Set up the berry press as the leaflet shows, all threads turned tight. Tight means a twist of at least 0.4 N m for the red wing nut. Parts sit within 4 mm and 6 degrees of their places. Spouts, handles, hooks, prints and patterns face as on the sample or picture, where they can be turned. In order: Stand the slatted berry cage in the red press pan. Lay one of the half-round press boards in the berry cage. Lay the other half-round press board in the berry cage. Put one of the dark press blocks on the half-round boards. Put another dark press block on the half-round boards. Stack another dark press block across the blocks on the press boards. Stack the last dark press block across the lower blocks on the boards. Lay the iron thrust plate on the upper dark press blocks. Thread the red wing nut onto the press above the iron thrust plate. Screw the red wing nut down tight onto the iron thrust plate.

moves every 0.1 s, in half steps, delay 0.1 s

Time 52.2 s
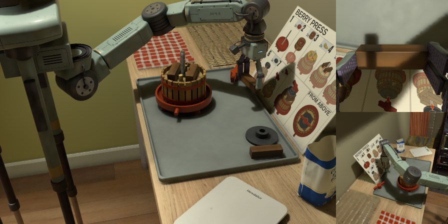C534 R560659548501600500459500591092e479617588

R413436518500454502500
R403452520500454502500e436480553
R397466523500454502500
R391474525498452502500
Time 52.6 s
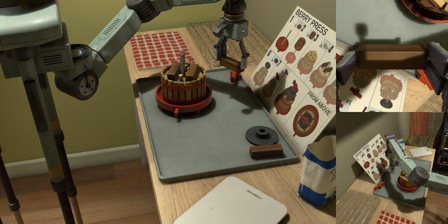C534 R541646552501600501430501572092e465611599

R391482525498454504500e424500553
R391486525498454504500e424506549
R403490522500454502500
R417490518500458502500
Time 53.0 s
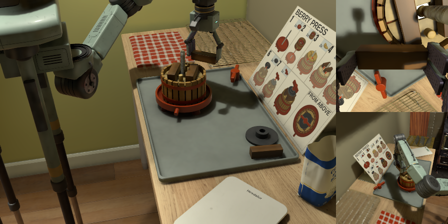C534 R520642556501600500412501548092e452610608

R442492511500470502500
R466496507498480502500
R486500503498490502500
hold
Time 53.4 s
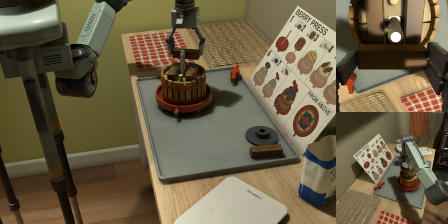C534 R507640559500600500403500524092e439608612

R500500500
hold
R500502500
R498510496
R498518494498500502500
